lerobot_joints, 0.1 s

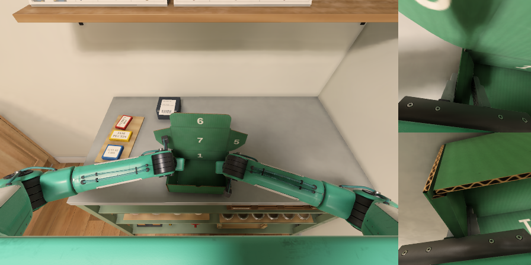R joints 32 34 -71 111 16 -81 74, 494 -123 873, 43 -2 -90, 5 100 0, 9. L joints 42 36 -82 110 20 -75 76, 511 108 884, 47 -4 -88, -6 -100 1, 28. Torso joints 809. Base. Head 0 52. Camera 130 -1 1594, 62 0 -79, 0 -100 0
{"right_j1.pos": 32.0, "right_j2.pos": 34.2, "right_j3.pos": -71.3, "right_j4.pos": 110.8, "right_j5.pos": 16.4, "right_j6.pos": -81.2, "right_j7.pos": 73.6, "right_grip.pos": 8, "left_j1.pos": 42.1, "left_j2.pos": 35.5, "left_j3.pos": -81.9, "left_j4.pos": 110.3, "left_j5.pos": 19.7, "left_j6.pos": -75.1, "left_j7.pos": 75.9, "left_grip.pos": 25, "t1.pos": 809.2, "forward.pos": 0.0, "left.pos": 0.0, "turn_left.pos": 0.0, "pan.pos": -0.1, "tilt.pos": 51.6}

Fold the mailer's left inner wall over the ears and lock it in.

{"right_j1.pos": 31.3, "right_j2.pos": 34.4, "right_j3.pos": -71.6, "right_j4.pos": 110.9, "right_j5.pos": 13.9, "right_j6.pos": -80.2, "right_j7.pos": 75.0, "right_grip.pos": 0, "left_j1.pos": 42.0, "left_j2.pos": 35.8, "left_j3.pos": -82.1, "left_j4.pos": 110.4, "left_j5.pos": 20.2, "left_j6.pos": -75.1, "left_j7.pos": 75.5, "left_grip.pos": 23, "t1.pos": 808.6, "forward.pos": 0.0, "left.pos": -0.1, "turn_left.pos": 0.0, "pan.pos": -0.1, "tilt.pos": 51.6}
